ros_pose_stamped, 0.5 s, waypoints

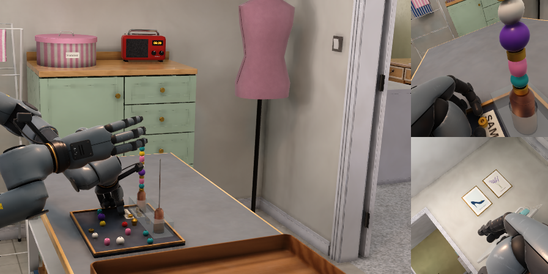R 434 -309 352, 69 72 -2, 70 -66 27, 96, tips 17 -13 122, 29 106 124, 6 107 125, -18 107 121. L 570 89 8, 31 3 -95, 3 -100 -2, 7, tips 17 -30 107, 25 -63 108, 6 -44 71, -13 -40 62. Base. Camera 78 -1494 640, 42 88 -23, 90 -43 4
right_pose: {position: {x: 0.4344, y: -0.3095, z: 0.3520}, orientation: {x: -0.611, y: -0.368, z: -0.676, w: 0.187}}
right_gripper: {position: 0.0960}
right_thumb: {thumb_x: 0.0168, thumb_y: -0.0127, thumb_z: 0.1219}
right_index: {index_x: 0.0291, index_y: 0.1059, index_z: 0.1235}
right_middle: {middle_x: 0.0056, middle_y: 0.1070, middle_z: 0.1246}
right_ring: {ring_x: -0.0180, ring_y: 0.1068, ring_z: 0.1211}
left_pose: {position: {x: 0.5701, y: 0.0891, z: 0.0078}, orientation: {x: -0.988, y: -0.013, z: -0.155, w: 0.013}}
left_gripper: {position: 0.0073}
left_thumb: {thumb_x: 0.0174, thumb_y: -0.0295, thumb_z: 0.1072}
left_index: {index_x: 0.0254, index_y: -0.0627, index_z: 0.1084}
left_middle: {middle_x: 0.0056, middle_y: -0.0439, middle_z: 0.0705}
left_ring: {ring_x: -0.0132, ring_y: -0.0405, ring_z: 0.0621}
base: {forward: 0.0000, left: 0.0000, turn_left: 0.000}

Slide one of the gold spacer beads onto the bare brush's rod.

right_pose: {position: {x: 0.4343, y: -0.3093, z: 0.3523}, orientation: {x: -0.611, y: -0.368, z: -0.676, w: 0.186}}
left_pose: {position: {x: 0.5739, y: 0.0895, z: 0.0082}, orientation: {x: -0.989, y: 0.010, z: -0.149, w: -0.002}}
left_gripper: {position: 0.0075}
left_thumb: {thumb_x: 0.0175, thumb_y: -0.0297, thumb_z: 0.1072}
left_index: {index_x: 0.0250, index_y: -0.0622, index_z: 0.1085}
left_middle: {middle_x: 0.0056, middle_y: -0.0439, middle_z: 0.0737}
left_ring: {ring_x: -0.0132, ring_y: -0.0405, ring_z: 0.0658}
base: {forward: -0.0001, left: 0.0000, turn_left: 0.000}
